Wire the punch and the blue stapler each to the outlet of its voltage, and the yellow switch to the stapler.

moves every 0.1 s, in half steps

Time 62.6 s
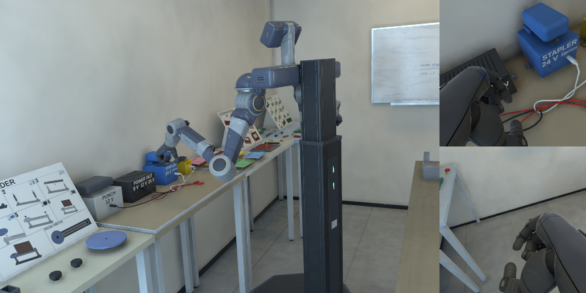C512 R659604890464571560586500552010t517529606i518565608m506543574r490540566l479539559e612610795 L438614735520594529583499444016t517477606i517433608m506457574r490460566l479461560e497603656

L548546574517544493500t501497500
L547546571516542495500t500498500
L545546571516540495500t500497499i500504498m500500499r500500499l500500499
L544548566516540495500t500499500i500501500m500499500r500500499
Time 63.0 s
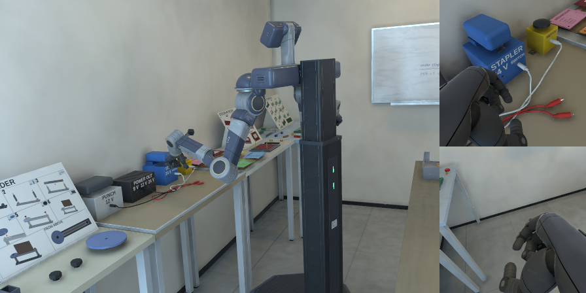C512 R659604890464571560586500552010t517529606i518565608m506543574r490540566l479539559e612610795 L447623749533589531564503423014t517474606i517433608m506457574r490460566l479461560e497606662

L544556555516540495500t500497499i500503499m500500499
L537558543516536495500t501499501i500499501m500500501r500500501e487500523
L524544524512526495500i500499500r500500501
L512528508507514498500
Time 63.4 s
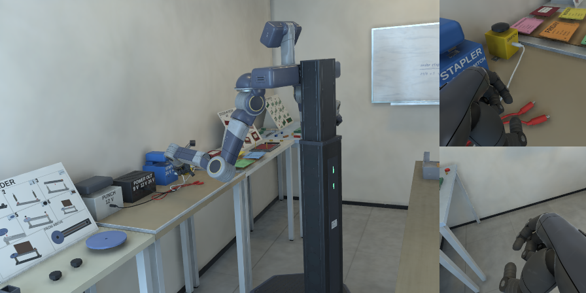C512 R659604890464571560586500552010t517529606i518565608m506543574r490540566l479539559e612610795 L456635761546584530540510409011t517472606i518435608m506457574r490460566l479461559e495606667

L504512499504506501500
hold
L501498498500500500500
hold
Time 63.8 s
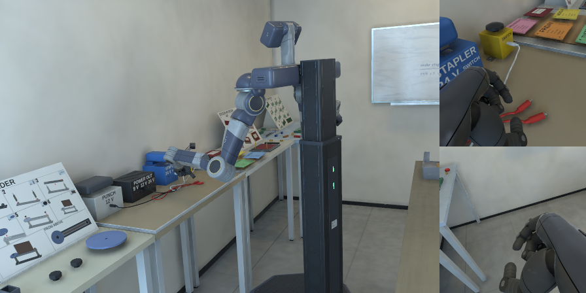C512 R659604890464571560586500552010t517529606i518565608m506543574r490540566l479539559e612610795 L457637762547583530536513408012t518472607i518434608m506457574r490460566l479461559e495607668

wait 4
L501498496
hold
hold
L508506502
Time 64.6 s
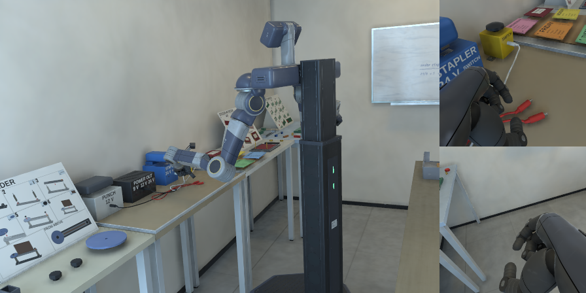C512 R659604890464571560586500552010t517529606i518565608m506543574r490540566l479539559e612610795 L457637762547583529536512408012t518472607i518434608m506457574r490460566l479461559e495607668

L515516507500498500500
L522530511500496500500
L527538513500494500500
L527540513500494500500
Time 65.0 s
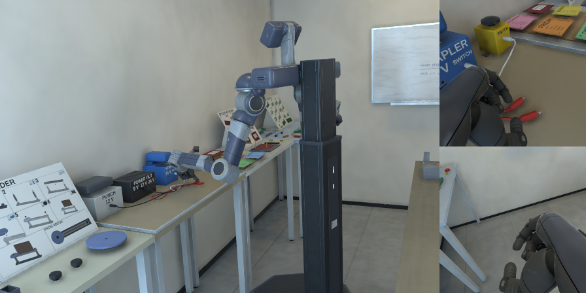C512 R659604890464571560586500552010t517529606i518565608m506543574r490540566l479539559e612610795 L461642764547583530538512408012t518472607i518434608m506457574r490460566l479461559e500610669

L522534511
L515528505500498500500
L508520500
L503514499
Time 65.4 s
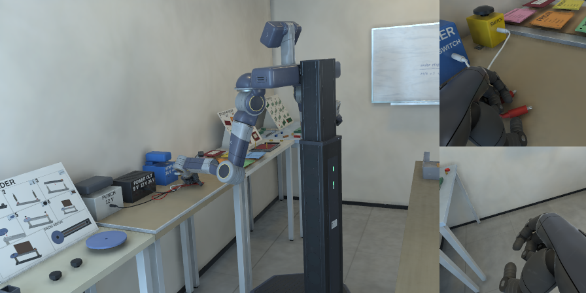C512 R659604890464571560586500552010t517529606i518565608m506543574r490540566l479539559e612610795 L465649766546583532540512409012t518472607i518434608m506457574r490460566l479461559e505612671

L501508498
hold
hold
L503508499485500493500t500496500i500503501
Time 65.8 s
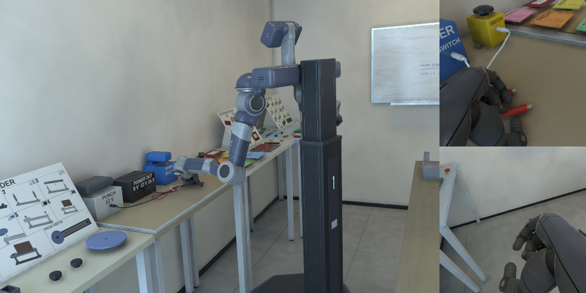C512 R659604890464571560586500552010t517529606i518565608m506543574r490540566l479539559e612610795 L465650766546583532540513409012t518472607i518434607m506457574r490460566l479461559e505612671

L503510499476500490500t500495500i500504501e454480498
L503512499481500492500
Li500503501
Lt500498499i500503501
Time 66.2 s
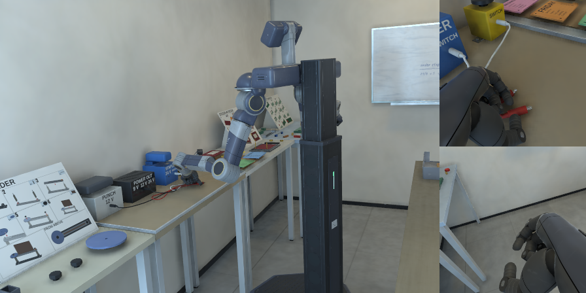C512 R659604890464571560586500552010t517529606i518565608m506543574r490540566l479539559e612610795 L465649766549584525541503409005t518468607i519438606m506457574r490460566l479461559e499609671

hold
Lt499497500i499503502
Li499503501
Lt500497500i500504501
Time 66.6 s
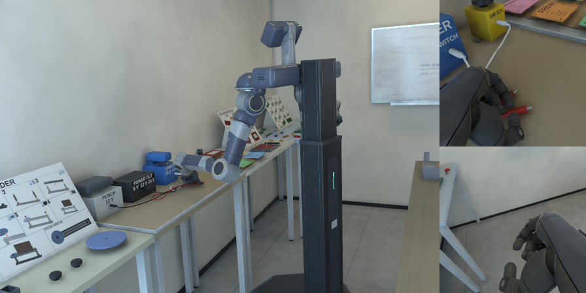C512 R659604890464571560586500552010t517529606i518565608m506543574r490540566l479539559e612610795 L465649766549584525541503409001t517465607i519440608m506457574r490460566l479461559e499609671

L504516495t500497500
Li500504501
L504514495t500501499i499500500
L504504495494496498500t501498497i500502499m500500498r500500499
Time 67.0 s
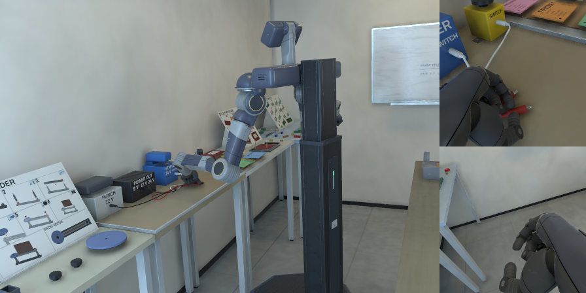C512 R659604890464571560586500552010t517529606i518565608m506543574r490540566l479539559e612610795 L465649766549584525541503409000t517464608i519443607m506457574r490460566l479461559e499609671

L502490494494490498500t501495496i500504498m500500497r500500497l501500497
L498470493497480497500t501496498m500500497
L493452487499470497500m500500497r500500497
L487446481498456499500t500498500i500502500m500500497r500500497l500500498
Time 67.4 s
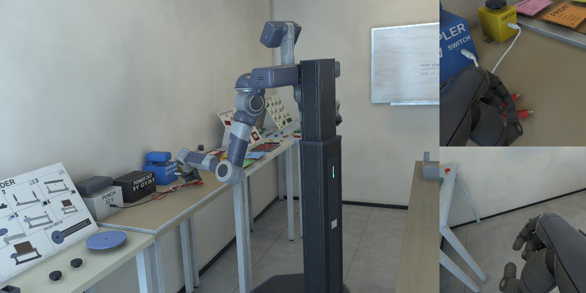C512 R658604890464571560586499552010t517529606i518565608m506543574r490540566l479539559e612610795 L464644765546584530554500416000t518460604i519446606m506457571r490460563l479461556e505611670

L482448478498446499500t499499502i500502502m500500503r500500503l500500503
L476454476500444500500t499498502i500502502e567520519
L472462475500446500500t500498502i500503501
L479476481500460500500t501500500i500501500m500499502
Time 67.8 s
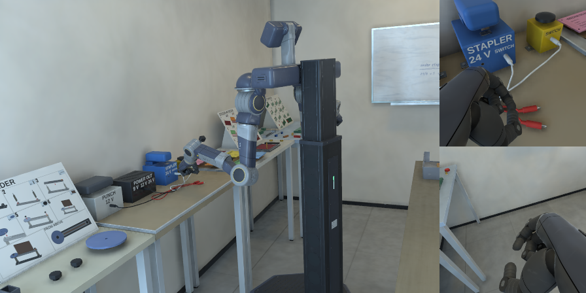C512 R659604890464571560586500552010t517529606i518565608m506543574r490540566l479539559e612610795 L459634761530584545583500445000t517459607i519447608m506457573r490460566l479461559e520616674

L490492491t501498498i501503498m500499499r500499499l500500499
Lm500500498r500500497l500500498
Lt500497499m500500497l500500497
L501500498502504501500t500499499i500502499
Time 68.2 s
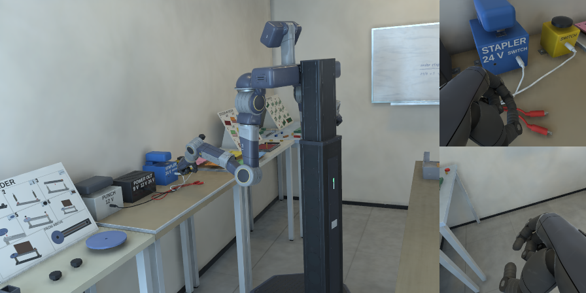C512 R659604890464571560586500552010t517529606i518565608m506543574r490540566l479539559e612610795 L457633760527584547587500451000t518459606i520448608m506457572r490460564l479461557e523617675

L502504501503516503500t499503501i499496500m500500501r500500501l501500500
L503514503505530504500t500509501i499490500m500500502r500500502l500500502
L503522505506546506500t500511501i498488500m500500502
L502524507508556507500m500500502r500500502l500500502
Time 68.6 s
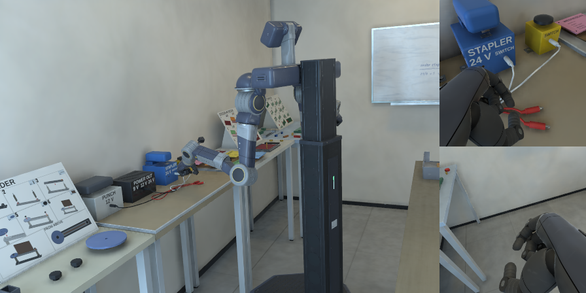C512 R659604890464571560586500552010t517529606i518565608m506543574r490540566l479539559e612610795 L458635761534584543575504434003t518467607i518439608m506457573r490460565l479461558e515615671

L502524507510558507500t500504500
L503520505510550507500i500499500
L505514506507536504500
L503506503503522503500
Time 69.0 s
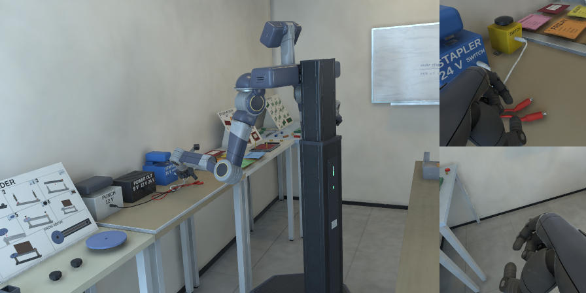C512 R658604890464571560586500552010t517529606i518565608m506543574r490540566l479539559e612610795 L459640762544583533545511412009t518471607i518435608m506457574r490460566l479461559e501609667

hold
hold
hold
L508508502
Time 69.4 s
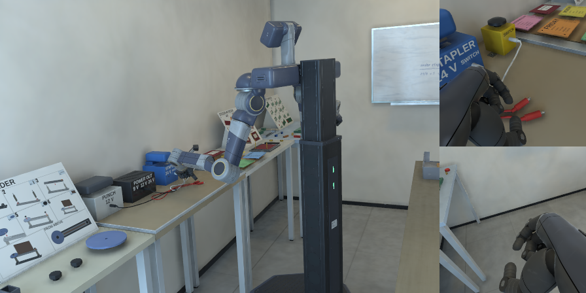C512 R659604890464571560586500552010t517529606i518565608m506543574r490540566l479539559e612610795 L459640762545583532542512410009t518471607i518435608m506457574r490460566l479461559e499609668

L515518507
L522528511
L526534512502500501500e517508505
L522532511
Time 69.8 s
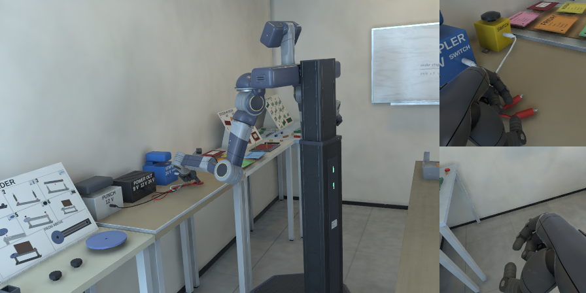C512 R659604890464571560586500552010t517529606i518565608m506543574r490540566l479539559e612610795 L463646765545583532542512410009t518471607i518435608m506457574r490460566l479461559e503610669

L513526504
L509518497
L507510492
L507504483
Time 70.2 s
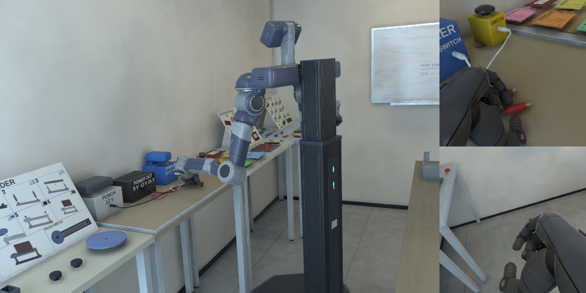C512 R659604890464571560586500552010t517529606i518565608m506543574r490540566l479539559e612610795 L466650765545583533542513410009t518471607i518435608m506457574r490460566l479461559e506612670

L508504480498502499500
L507504485491500495500
L502506492485500493500
L499506497483500493500
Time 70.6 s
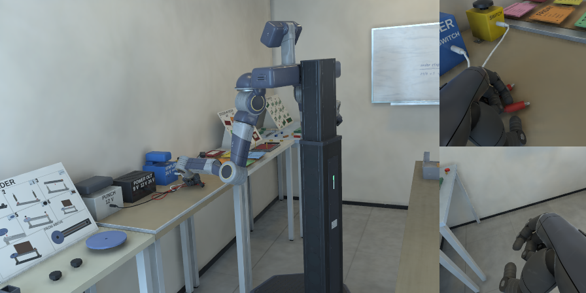C512 R659604890464571560586500552010t517529606i518565608m506543574r490540566l479539559e612610795 L467650763547584529542508409009t518471607i518436607m506457574r490460566l479461559e506612669

L498508499485500493500i499500501
hold
Lr499499501
hold
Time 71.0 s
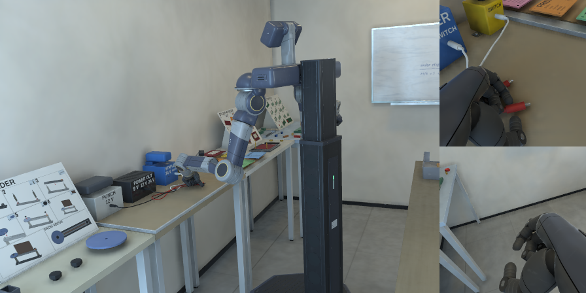C512 R659604890464571560586500552010t517529606i518565608m506543574r490540566l479539559e612610795 L467651763549584524542501409009t518471607i517436608m506457574r490461565l479461559e503610669

hold
L500504500t500496500i501505500r500499501
Lt500495500
Li501506500
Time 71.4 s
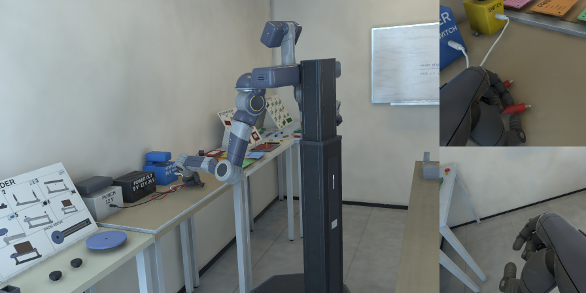C512 R659604890464571560586500552010t517529606i518565608m506543574r490540566l479539559e612610795 L467651763548584524542501409005t518468607i518439608m506457574r490460565l479461559e503610669

L501504498i501506500
Lt500499500i501506500
Lt500502499i500502499
Lt500498498i500505497m500500499r500499499l500500499
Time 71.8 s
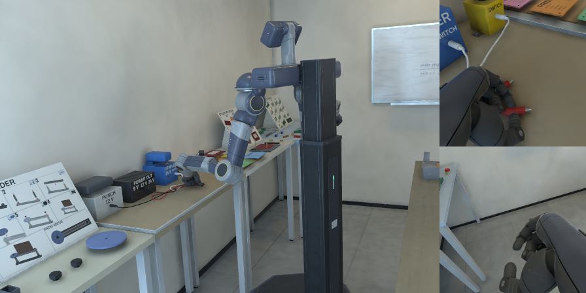C512 R659604890464571560586500552010t517529606i518565608m506543574r490540566l479539559e612610795 L467651763548584524542501409002t517467607i519443609m506457574r490460565l479461559e503610669

Lt501494497i501507496m500500497r500500497l501500497
L501502498
L501492496499496497500m500500497r500500497l501499497
L502478494499490497500m500500497r500500497
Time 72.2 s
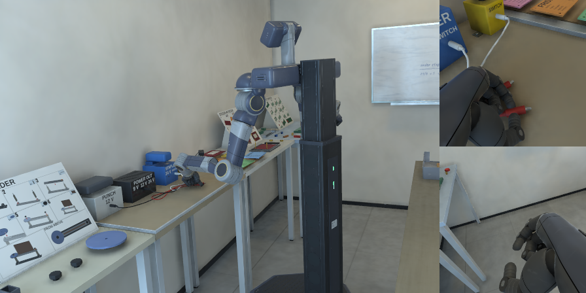C512 R659604890464571560586500552010t517529606i518565608m506543574r490540566l479539559e612610795 L466651763549584524542501409001t518466606i519445608m506457571r490461563l479461557e503610669

L498462493501480498500m500500497r500500497l500500498
L493452489500468500500t500497498i500504498m500500497r500499497l500500498
L486448483500456500500t500497499i500503499m500500497r500499498e556518501
L479448479500446500500m500499498r500498499l500499499e569520515
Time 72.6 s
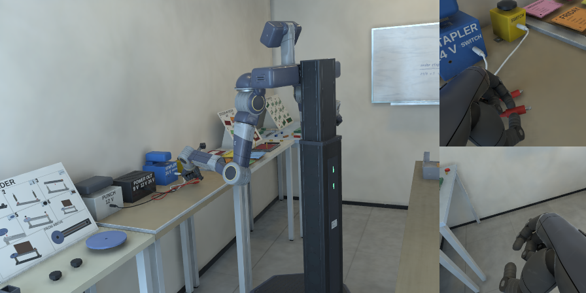C512 R659604890464571560586500552010t517529606i518565608m506543574r490540566l479539559e612610795 L465641761542584534563500422001t518466607i519444608m506457567r490460559l478460554e512613669

L475452480500444500500t500496498i501504498e573520533
L473460479500446500500e576518553
L466472475500444500500t500495497i501505497m500500499r500499499l500499499e581514577
L459484469498442499500i501506497m500500498r500499498l500499498e576506580
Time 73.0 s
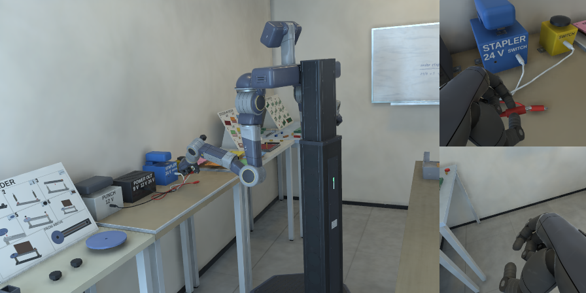C512 R659604890464571560586500552010t517529606i518565608m506543574r490540566l479539559e612610795 L457632757524584549589501455001t518466607i519444608m506456566r490458559l478459553e530617680

L458496466498444499500t500494497m500499498e557500560
L458502468498446499500m500499498r500499498
L458502468498444499500t500495498
L454500467499442502500i501505497
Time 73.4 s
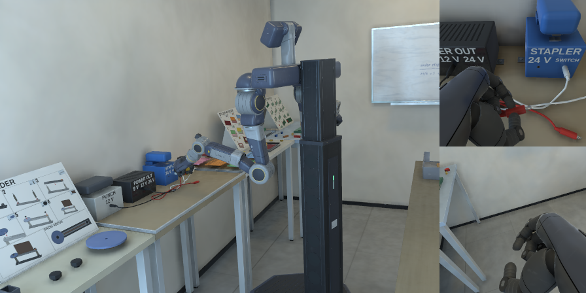C512 R659604890464571560586500552010t517529606i518565608m506543574r490540566l479539559e612610795 L447632751503584554600499496001t518466607i519445608m506455563r490457556l478458551e538617689

L455500469500444500500t500496498
L457502470498444499500i501504498m500500501r500500501e439502441
L456502467498442499500l501500501
L453500469500442500500i501505497
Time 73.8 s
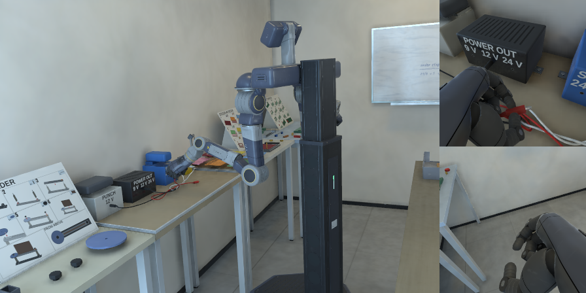C512 R659604890464571560586500552010t517529606i518565608m506543574r490540566l479539559e612610795 L437632744480585549593500538001t518466607i519445608m506455564r490457557l478458552e527617680

L453502471500442500500t500495497l501500500
L456506474500444500500t500494497i500506497m500500499r499500499l500500499
L461516477499444502500
L464528481499444502500i501506497
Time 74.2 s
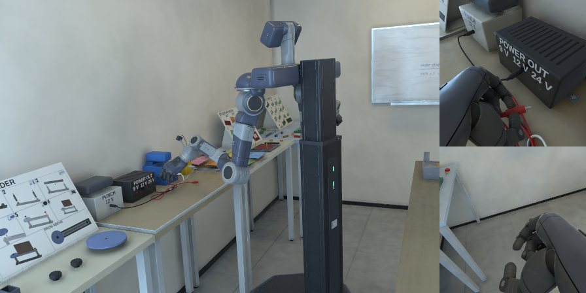C512 R659604890464571560586500552010t517529606i518565608m506543574r490540566l479539559e612610795 L426634738461585536569501573001t518466607i519445608m506455563r490457556l478458551e508614677

L468532488502450501500t500495498i501505497
L472532496502460501500i501506497
L479526502500472500500t500496498i501504498e454482526
L486516504500484500500m500500501r500500501
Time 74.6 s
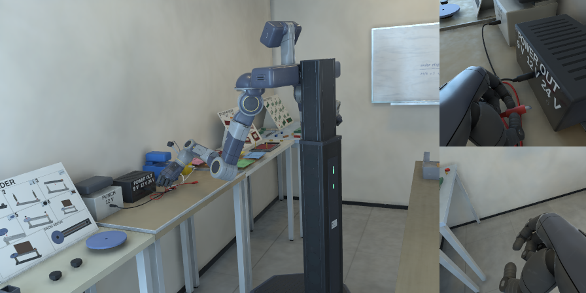C512 R659604890464571560586500552010t517529606i518565608m506543574r490540566l479539559e612610795 L420640737452584524545501589001t518466607i519445608m506455563r489457556l478458551e496610684

L496508501501492498500l501500501
L501502498m500501501
L501498498500500500500
hold
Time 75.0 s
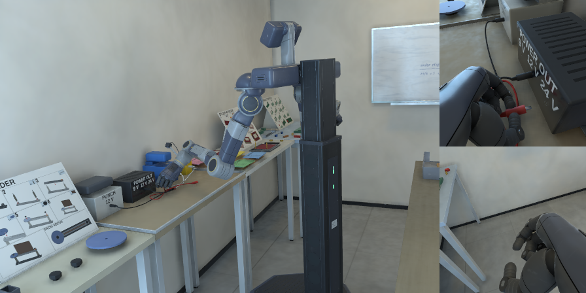C512 R659604890464571560586500552010t517529606i518565608m506543574r490540566l479539559e612610795 L419642737451585521540500592001t518466607i519445608m506456564r490457557l479458552e494609685

Lt500495498i501505497m500500501
L496500499502504501500t500494497i501506496m500499500
L494500500501506503500i501507496m500499499r500500499l500500499
L489500503503508505500
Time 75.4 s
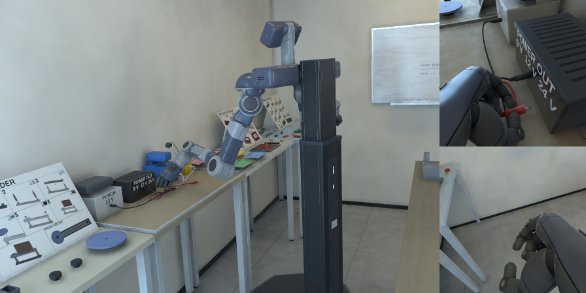C512 R659604890464571560586500552010t517529606i518565608m506543574r490540566l479539559e612610795 L418642737451584522542500591001t518466607i519445608m506455564r490457557l478458552e495609684

L484500505504510508500t500495498i501505498m500500499
L484500505503510505500
L486498506501506503500
L486498504i501505497
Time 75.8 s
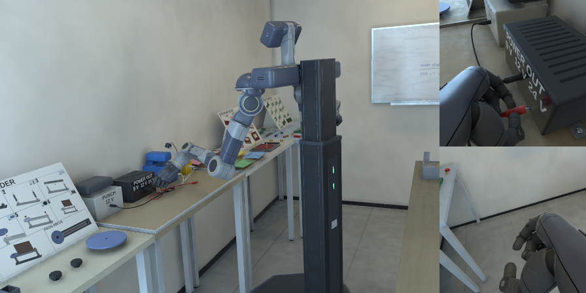C512 R659604890464571560586500552010t517529606i518565608m506543574r490540566l479539559e612610795 L415642739449582527548501588001t518466607i519445609m506455563r490458557l478458551e495609684

L488498505
L492498504
L496498501
Lt502494497i501506496
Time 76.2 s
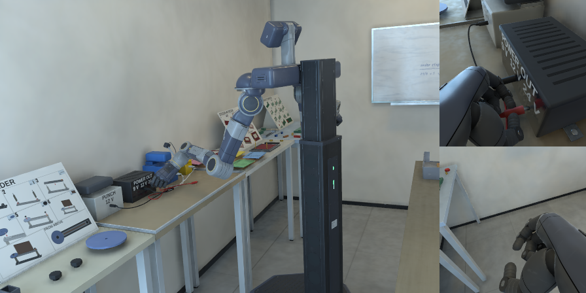C512 R659604890464571560586500552010t517529606i518565608m506543574r490540566l479539559e612610795 L413642740449582527548501588001t517466607i519445608m506455563r490458557l478458551e493608684

L496500499t502493497i501507496
Lt502492496i501508495r500499499
Lt502491496i501509495
Lt502490495i502510494
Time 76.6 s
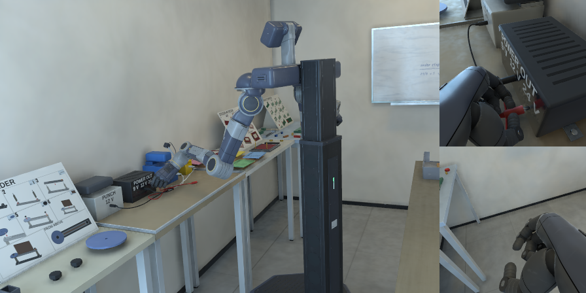C512 R659604890464571560586500552010t517529606i518565608m506543574r490540566l479539559e612610795 L413642740449582527548501588001t517466606i519445608m506455563r490457556l478458551e493608684

Li502509494m500500499
L499498497t502491496i502509495
L501500496501498498500
L504502495496494492500t502492496
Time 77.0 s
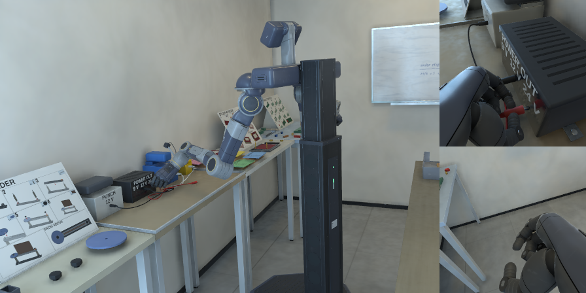C512 R659604890464571560586500552010t517529606i518565608m506543574r490540566l479539559e612610795 L413642740450582527548500588001t517466606i519445608m506455562r490457556l478458551e493608684

L506504494493488487500t502493497i501507496
L506502494493488487500t501496498i500505497
L504502495495492490500t501497499i500504498m500500501r500500501
Lm500500502r500501501l501500501
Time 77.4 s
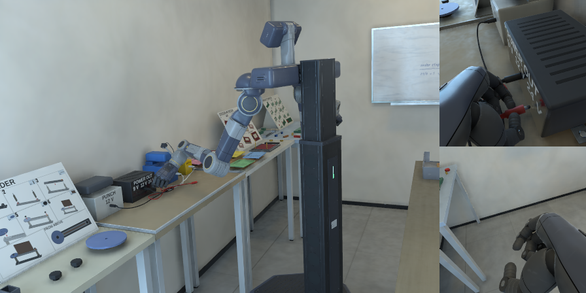C512 R659604890464571560586500552010t517529606i518565608m506543574r490540566l479539559e612610795 L414643739455587520541501591001t518466607i519445608m506455562r490457556l478458551e490606688

L501500496m500501503r500501502
Ll501501502
hold
Lt501496498i501504497
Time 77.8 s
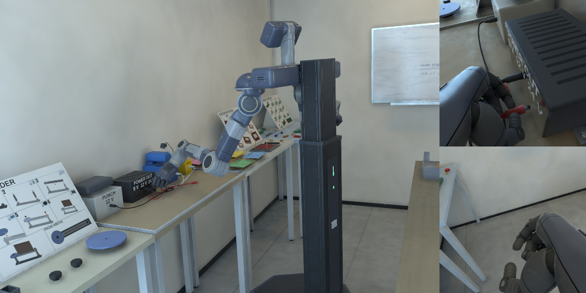C512 R659604890464571560586500552010t517529606i518565608m506543574r490540566l479539559e612610795 L414643739455587519541501591001t518466607i519445609m507456565r490458558l479459553e490606688

L500498500i501505497
Lt500495498m500499499r500500499l500499499
L497498501
L495498503m500499498r500499498
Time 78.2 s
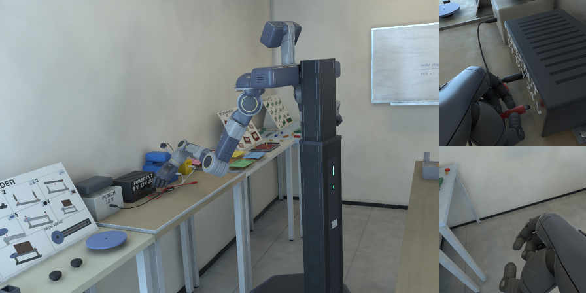C512 R659604890464571560586500552010t517529606i518565608m506543574r490540566l479539559e612610795 L414643739455587519541501591001t518466607i519445608m507456565r490458558l478459553e489606688

L492496504
L492496504
L493496502
hold
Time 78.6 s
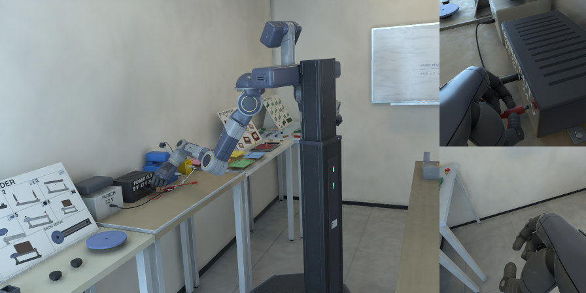C512 R659604890464571560586500552010t517529606i518565608m506543574r490540566l479539559e612610795 L413642740455587519541501591001t517466607i519445608m507455563r490457557l478458552e488605689

Lt502494497i501506496l500500499
Lt502493497i502507496
Lt502492496i502508495
Lt502491496i502509495
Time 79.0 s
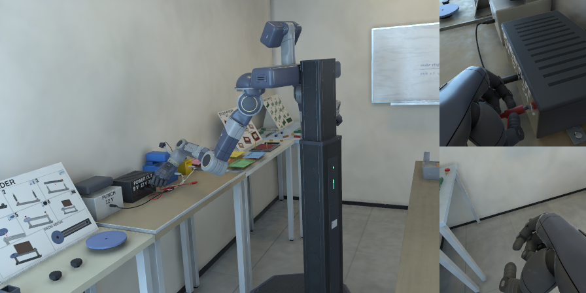C512 R659604890464571560586500552010t517529606i518565608m506543574r490540566l479539559e612610795 L413642740455587519541501591001t518466606i520445608m507455563r490457556l478458551e488605689

Li501510494
hold
hold
L495498503t503488494i503512493
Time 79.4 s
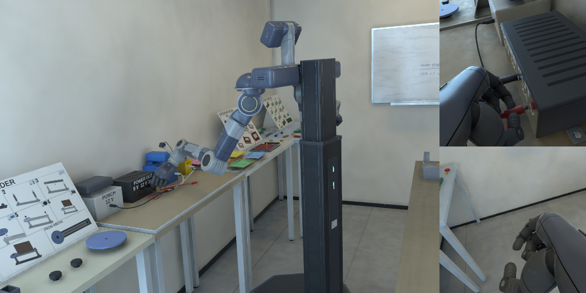C512 R659604890464571560586500552010t517529606i518565608m506543574r490540566l479539559e612610795 L413642740455587519541501591001t518466606i519445608m507455563r490457556l478458551e488605690

L492498506t503481489i504517487
L489496507t504478487i505520485
L487496508i505521484
L485496508t504478487
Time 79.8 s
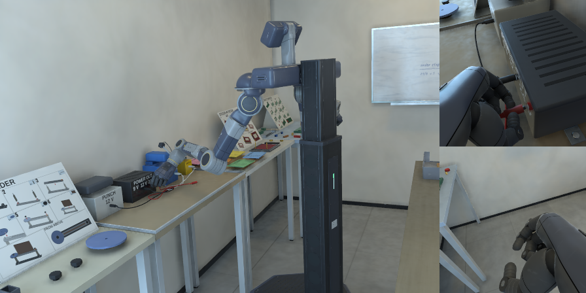C512 R659604890464571560586500552010t517529606i518565608m506543574r490540566l479539559e612610795 L412642741456588519540501592000t517465606i519444609m507455563r490457556l478458551e487604691

L484496510
L486496510
L484496512
hold
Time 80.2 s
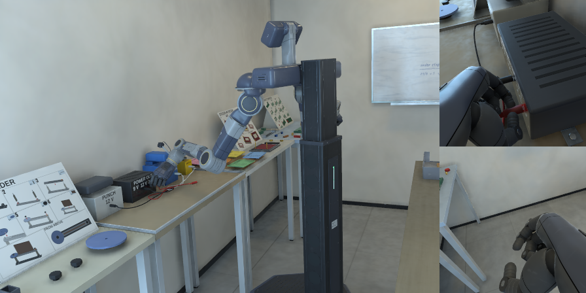C512 R659604890464571560586500552010t517529606i518565608m506543574r490540566l479539559e612610795 L411642741456588518540501592000t516464606i518444609m507455563r490457556l478458551e486604692

hold
hold
L486498510
hold
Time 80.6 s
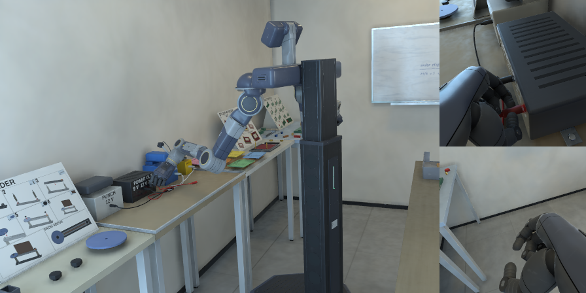C512 R659604890464571560586500552010t517529606i518565608m506543574r490540566l479539559e612610795 L411642741456588518540501592000t516464606i518444609m507455563r490457556l478458551e486603692

L489498507t503489494i503512493e489492501
L497498503t501500500i500501500
L500498500t500502500i500499500
L500500500t500504501i500497500
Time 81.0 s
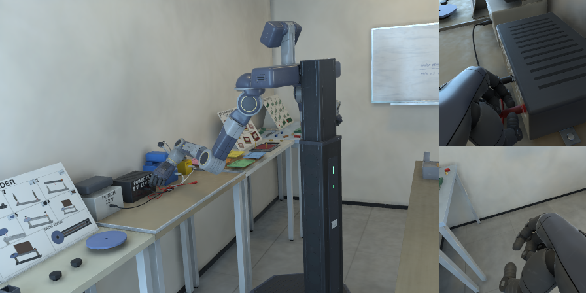C512 R659604890464571560586500552010t517529606i518565608m506543574r490540566l479539559e612610795 L411641742455587519541501591002t516465606i518442609m507455563r490457556l478458551e485603691

L503496499500500500500t500504501i500497500
L510484495t500507501i499492499m500501503r500501502l500501501
L518470489500506500500t501503500i499493499m500501506r500502504l500501503
L524460482500516500500i499496499m500502507r500501503
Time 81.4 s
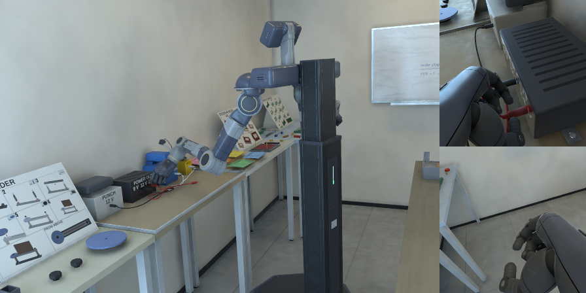C512 R659604890464571560586500552010t517529606i518565608m506543574r490540566l479539559e612610795 L413638741456587520542501591010t516471607i517435608m507456566r490458558l478459552e487604689

L529458480502532501500t502499499i500500499m500501507r500501507l501502506
L534464477503546499500t501500500m500500505l501500503e553528437
L538474485503556499500r500501505l500499503e565528440
L540484500502558501500l500500502e569526452
